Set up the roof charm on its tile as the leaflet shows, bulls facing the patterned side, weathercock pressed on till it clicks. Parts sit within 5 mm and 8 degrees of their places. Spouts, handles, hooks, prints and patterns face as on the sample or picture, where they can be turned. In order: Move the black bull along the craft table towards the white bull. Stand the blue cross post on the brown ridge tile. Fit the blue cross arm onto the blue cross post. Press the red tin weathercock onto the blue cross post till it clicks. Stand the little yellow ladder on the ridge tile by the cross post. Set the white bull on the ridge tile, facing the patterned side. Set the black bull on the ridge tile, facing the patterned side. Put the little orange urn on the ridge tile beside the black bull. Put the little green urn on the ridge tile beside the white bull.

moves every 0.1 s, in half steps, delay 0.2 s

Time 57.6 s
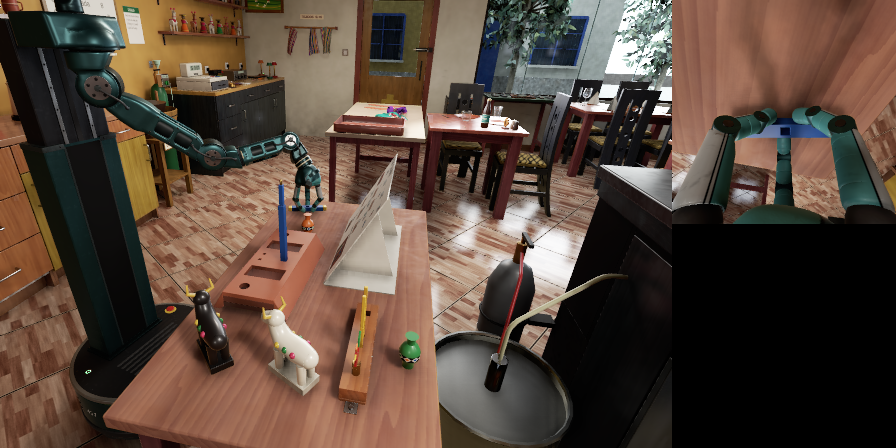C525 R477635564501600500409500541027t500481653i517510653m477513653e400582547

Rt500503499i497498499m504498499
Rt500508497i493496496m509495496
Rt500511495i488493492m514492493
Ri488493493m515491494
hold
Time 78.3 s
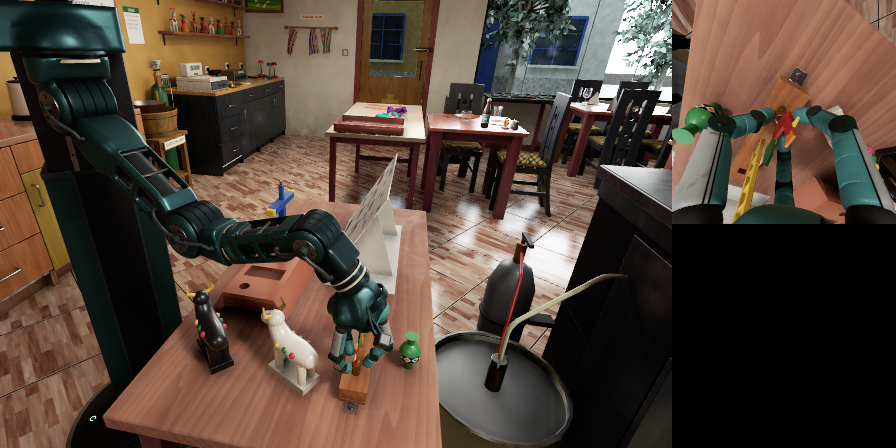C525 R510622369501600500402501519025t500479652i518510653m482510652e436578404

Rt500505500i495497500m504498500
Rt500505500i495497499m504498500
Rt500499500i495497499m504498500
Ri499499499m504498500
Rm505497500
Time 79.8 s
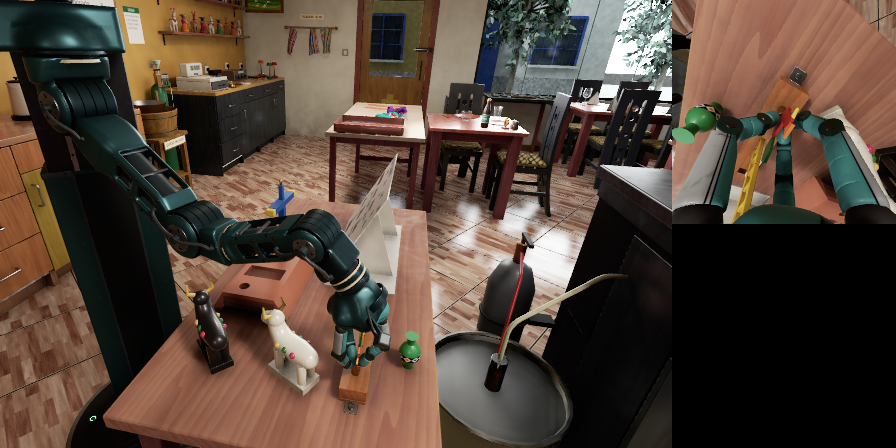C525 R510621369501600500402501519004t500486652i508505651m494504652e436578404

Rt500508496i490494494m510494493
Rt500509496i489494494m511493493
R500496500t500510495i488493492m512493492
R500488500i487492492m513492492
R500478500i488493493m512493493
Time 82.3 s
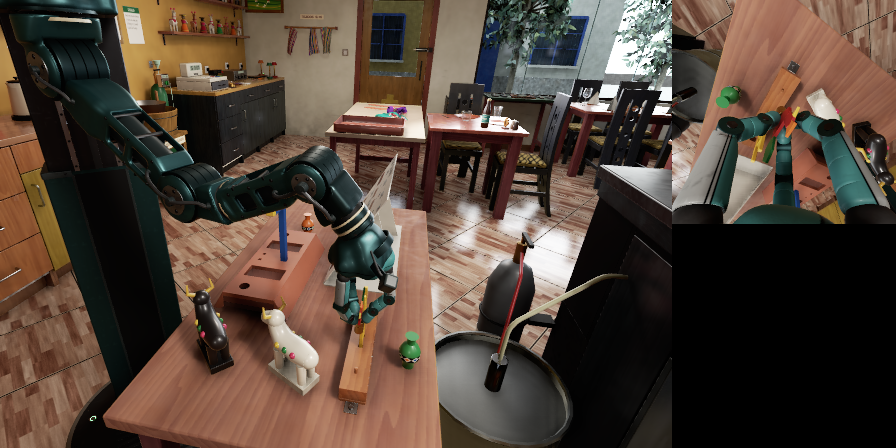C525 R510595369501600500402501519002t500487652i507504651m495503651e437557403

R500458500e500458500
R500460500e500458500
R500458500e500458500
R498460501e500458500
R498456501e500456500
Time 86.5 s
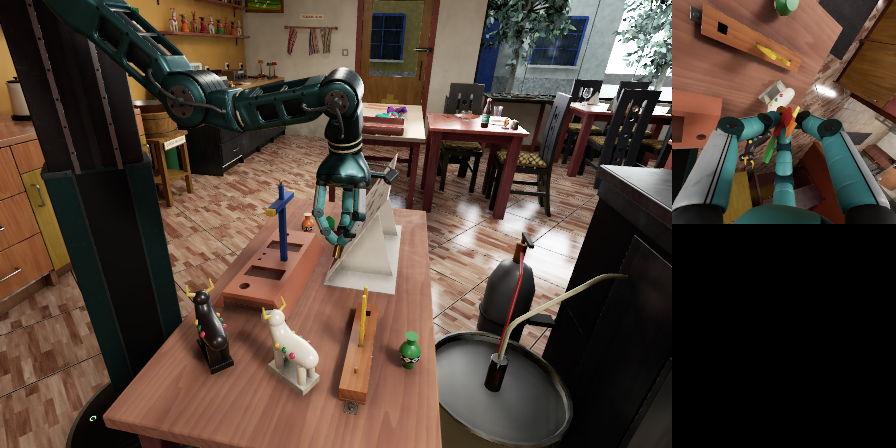C525 R501577396495590457478457412002t500487652i507504651m495503651e437522421

R499522518493434503500
R498522519495436504500
R497522521495436504500
R498520523496434502500t500509496i489494493m511494493
R495518527496434502500t500508496i491495494m510494494
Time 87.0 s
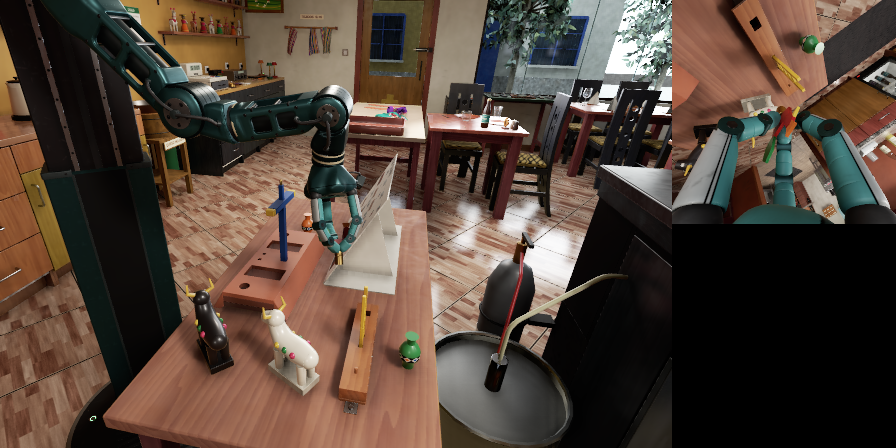C525 R501583400518588456533452419002t500487652i507504651m495503651e432528425

R493516528496434502500i489494493m511494493
R492514530496434502500i490494494m510494494
R492512530496436502500
R490510531496436502500
R489506534496434502500i489494493m511494493
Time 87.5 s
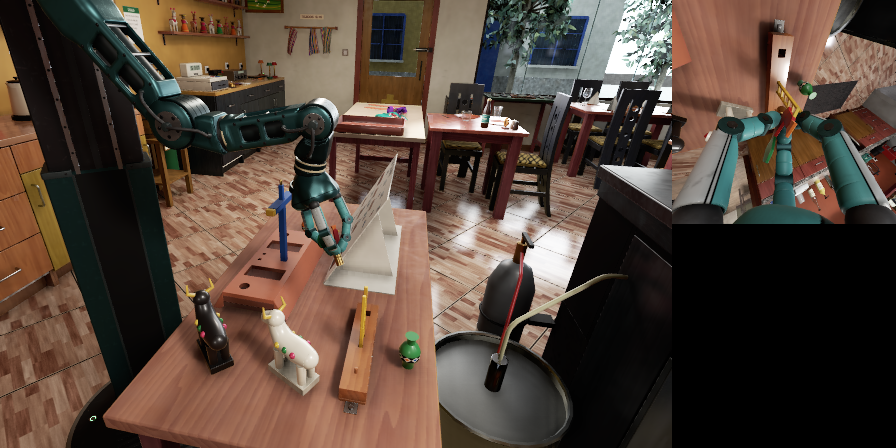C525 R500588409541587473577451459002t500487652i507504651m495503651e425535429

R485504535496434502500i491495494m510494494
R484500536496434502500i489494493m511494493
R485496538496434502500i491495494m510494494
R485492538494434501500
R484488536494436501500
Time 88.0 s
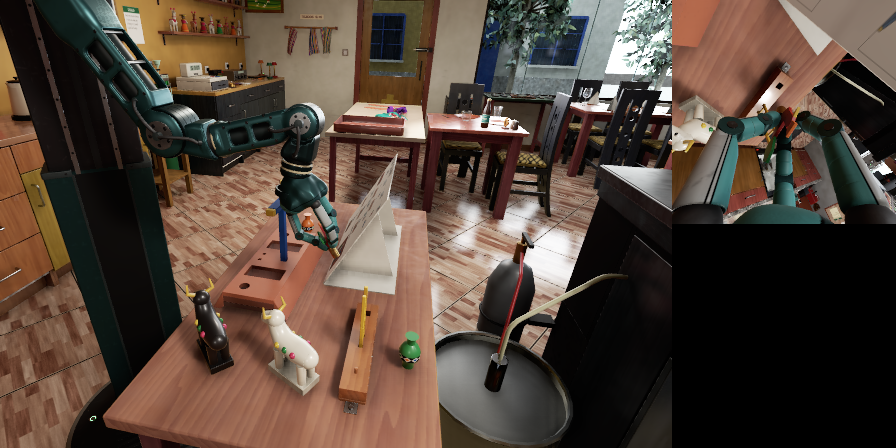C525 R497589419549587498586451512002t500487652i507504651m495503651e419539431

R482484537494436501500t500507497
R482480537491434500500
R482476537491434500500
R483474534489436501500i490494494
R483470534487436500500
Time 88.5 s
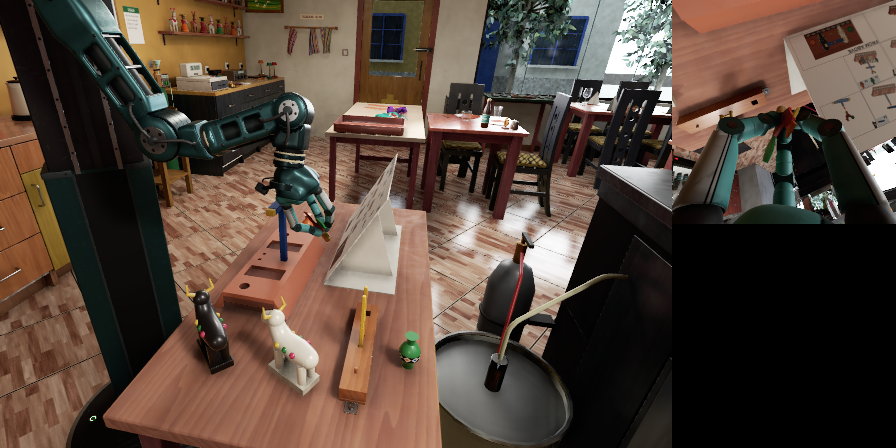C525 R492585429543588521564454562002t500487652i508504651m495503651e415542434

R483466534487436500500
R483464534487436500500
R484464532484436499500
R484462532482436499500
R484460532482436499500
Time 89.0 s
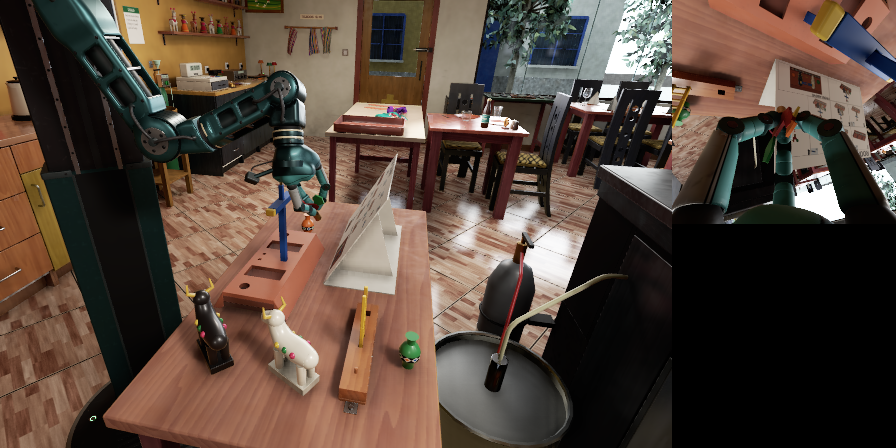C525 R488578438529591530522463590002t500487652i507504651m495503651e413542437

R484460532479436498500
R482462533479438498500
R479462532478438499500
R479464530478438499500
R476466529475440498500
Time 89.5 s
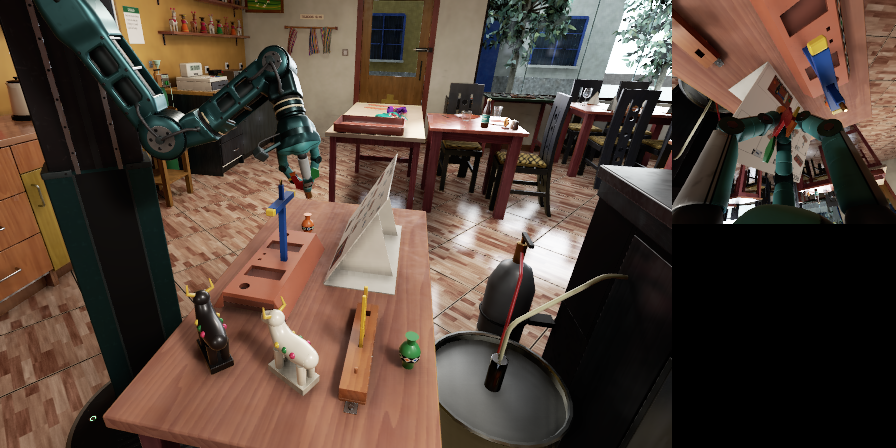C525 R483567446513596526467480592002t500487652i507504651m495503651e413542442

R473470528473440499500
R469476528472440502500
R466482527473442504500
R463486524473444504500
R461492520474446505500
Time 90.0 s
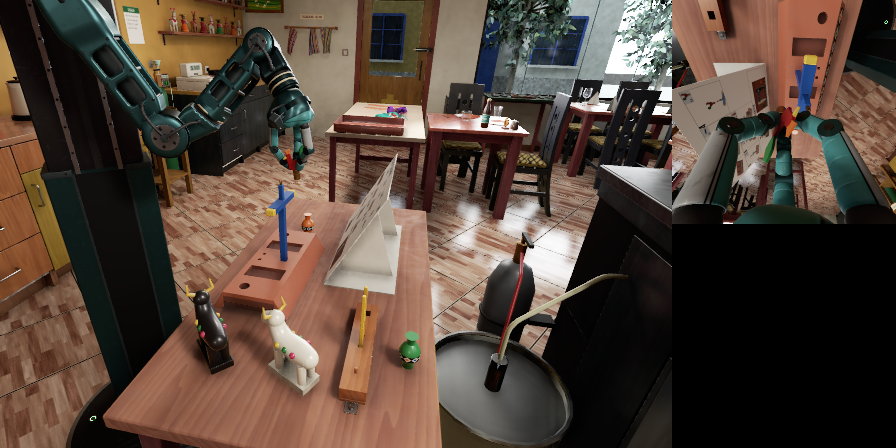C525 R476559453504600506422499562002t500487652i507504651m495503651e411543447

R465502514476456505500
R479516507486474502500
R492522502496490502500
hold
R500504500
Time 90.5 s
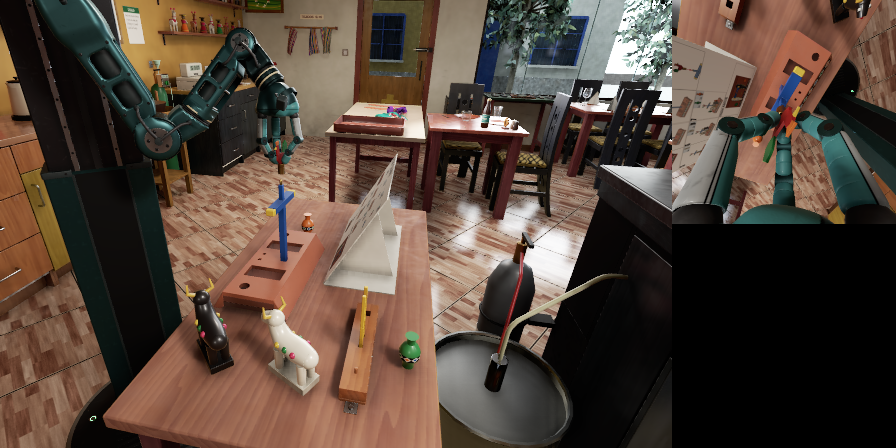C525 R467559457503599486403506524002t500487652i507504651m495503651e403546450

hold
R500500500
hold
R500502500
R500504500
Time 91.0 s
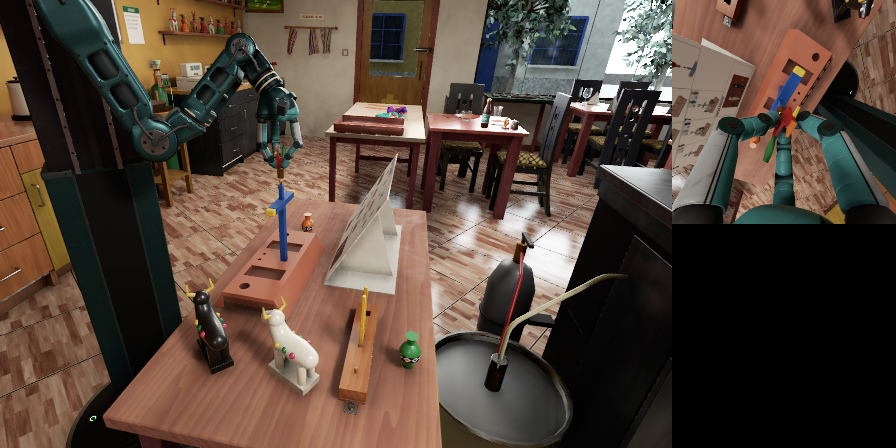C525 R467560457502599486403505523002t500487652i507504651m495503651e402546450

R497506499
R497508499
R500508500
R500506500
R500508500t500509496i489494493m511494493
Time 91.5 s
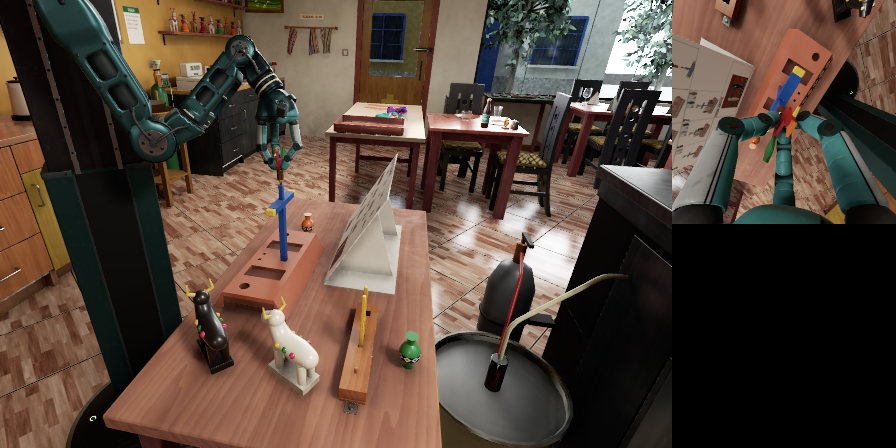C525 R467562457502599486403505524002t500487652i507504651m495503651e401547449

R500512500t500510495i487493492m513493492
R502500499500500500500t500511495i486492491m514492491
R500500500
Rm514492490
Rt500511494i485491490
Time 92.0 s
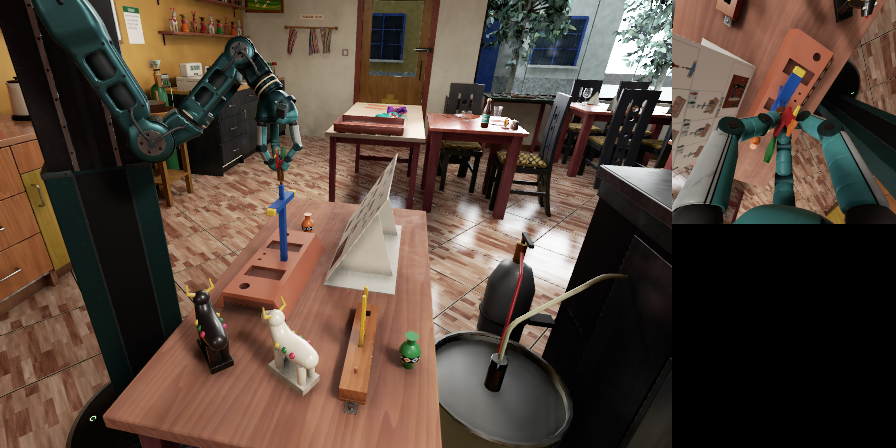C525 R467562457503599486403506523002t500487652i507504651m495503651e401547449

hold
hold
R499496498501500502500t500510496i487492492m513493492
R500492500t500507497i490494494m510494494
hold
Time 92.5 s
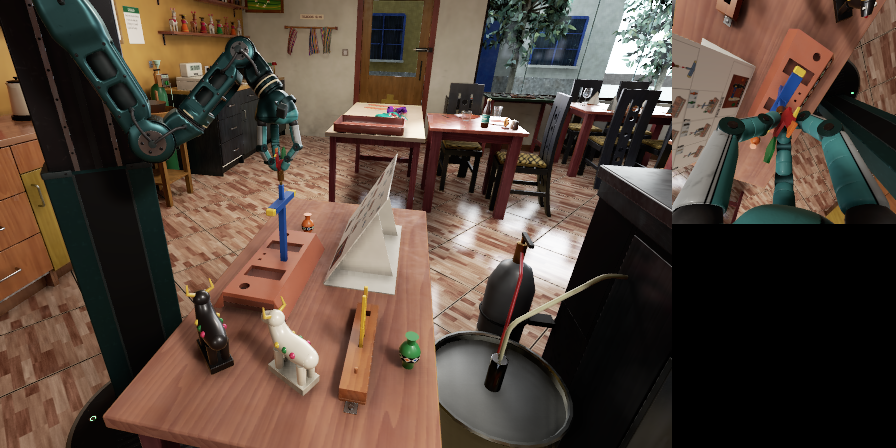C525 R467562457503599486403506523002t500487652i507504651m495503651e401547449

hold
hold
hold
hold
R499502498
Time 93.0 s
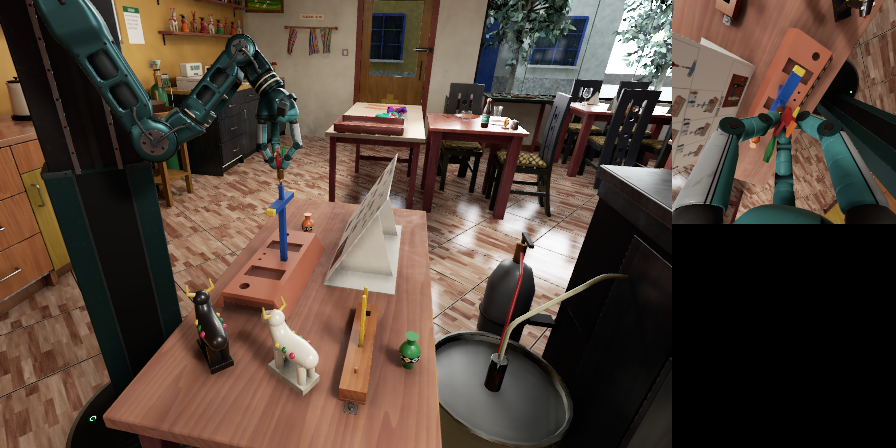C525 R467561457502599486403505523002t500487652i507504651m495503651e402547450

R499504498
R499506498501500502500
R500506500
R500506500
R498510501t500508496m511494493
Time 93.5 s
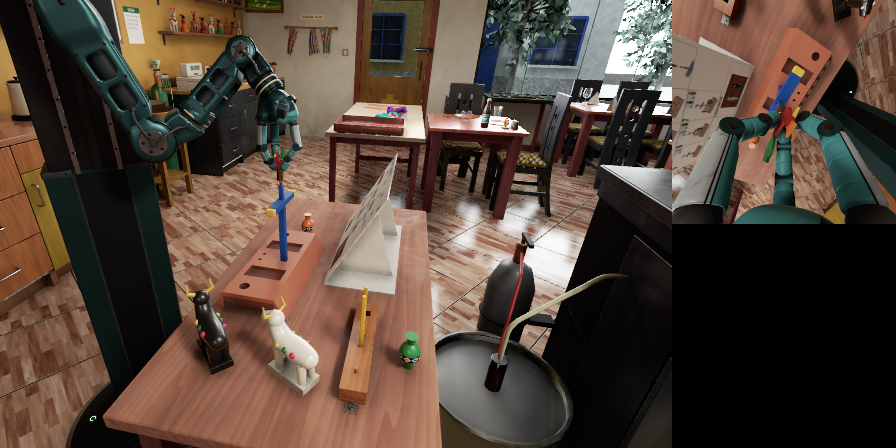C525 R467562457501599487403504523002t500487652i507504651m495503651e402547449

R498512501t500510495i488493492m512493492
R500500500t500511494i486492490m514492490
Ri485492490
hold
hold
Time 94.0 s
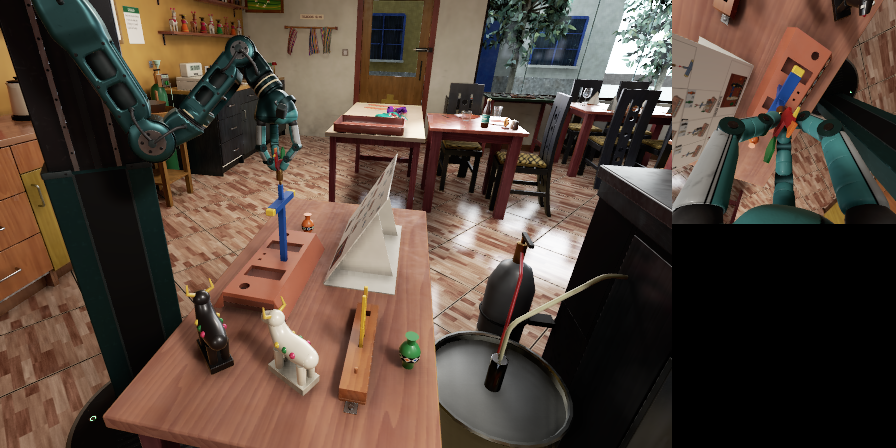C525 R467562457501599487403504523002t500487652i507504651m495503651e402547449

hold
hold
Rt500508496i489494493m511494493
Rt500507497i490494494m510494494
R500496500
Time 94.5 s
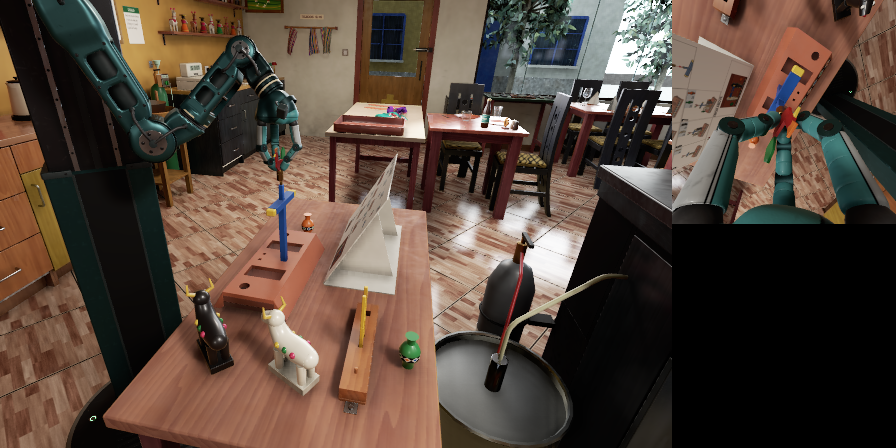C525 R467562457501599487403504523002t500487652i507504651m495503651e402547449

R500492500
R500492500
hold
hold
hold
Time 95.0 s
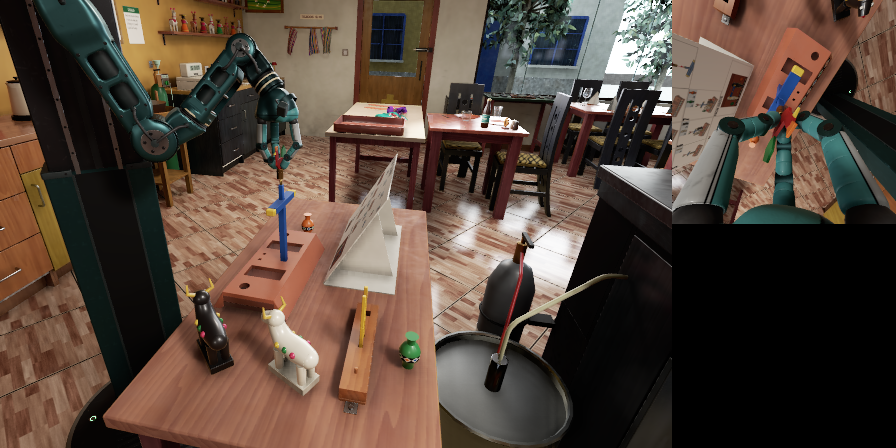C525 R467561457501599487403504523002t500487652i507504651m495503651e402546450

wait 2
R500500500502498499500
R501502502504498500500
R501504502504500500500
R500504500
R500504500502500499500
R500506500
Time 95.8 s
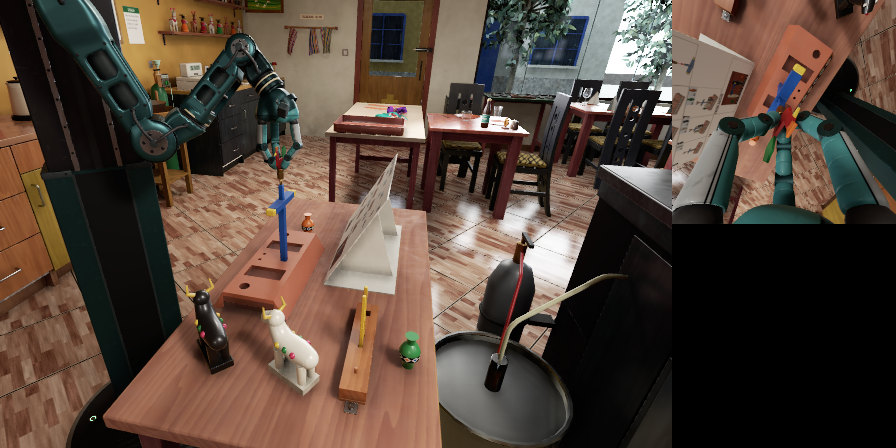C525 R467561458501599489403504523002t500487652i507504651m495503651e402547449

R498508501
R498508501
R500508500
R500508500
R500508500
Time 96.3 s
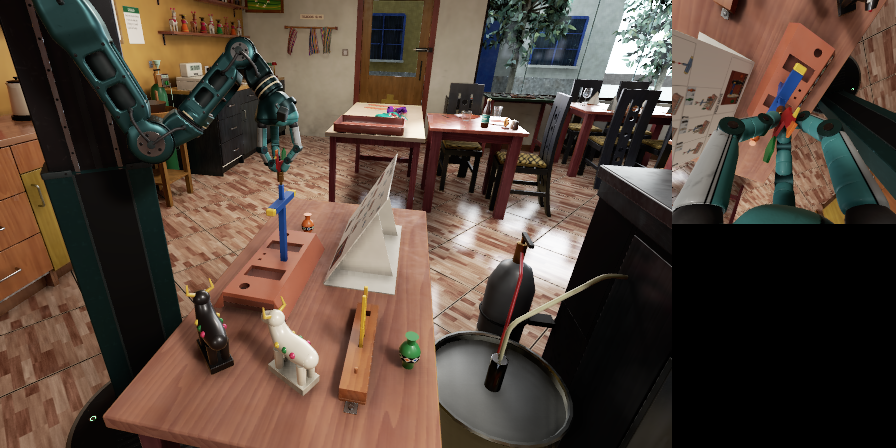C525 R467563458502599490403504523002t500487652i507504651m495503651e401547448

hold
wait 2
R500500500
R500504500
R500506500
R500508500t500508496i489494493m511494493
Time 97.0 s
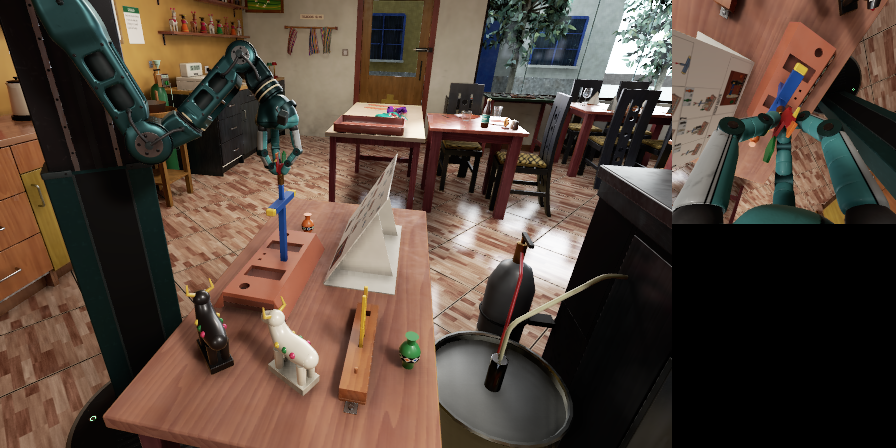C525 R467564458502599490403504523002t500487652i507504651m495503651e400547448

R500512500t500510495i488493492m512493492
R499516498t500511495i486492491m514492491
R499520498t500511494m514492490
R497522499t500512494i485491491
R497526499
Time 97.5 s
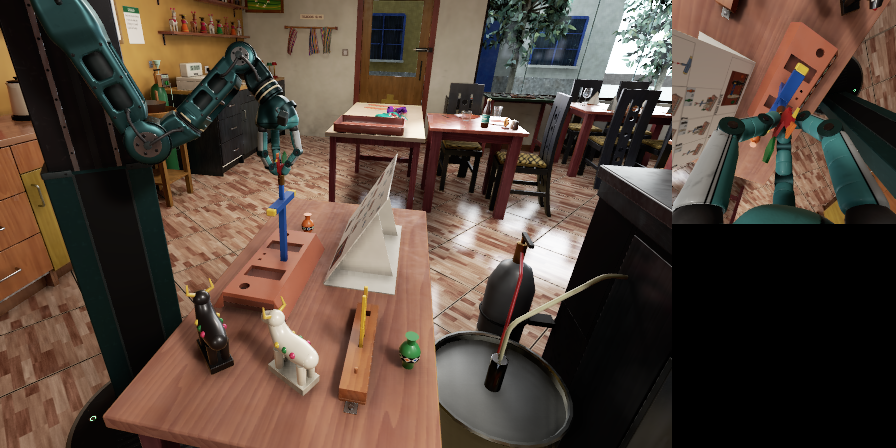C525 R467565458503599490403505523002t500487652i508504651m495503651e400547448

R500528500
R499532498
R499536498
R506502499500500500500
hold
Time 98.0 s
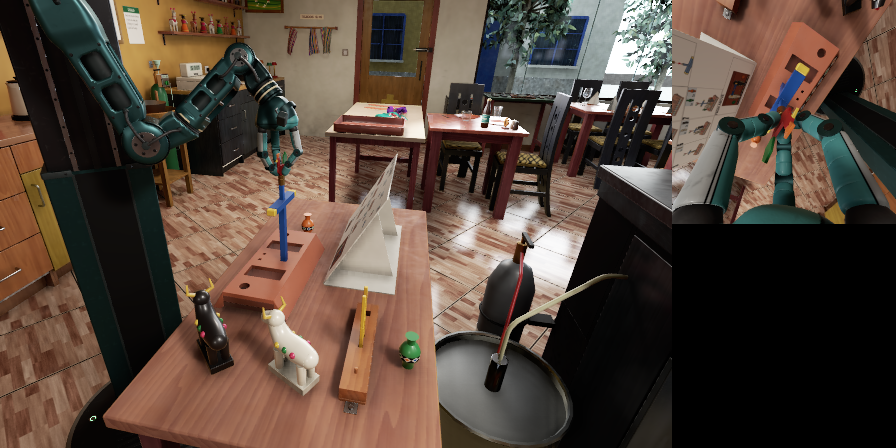C525 R467565458504599490403506523002t500487652i508504651m495503651e399547448

R509504500
hold
hold
hold
hold
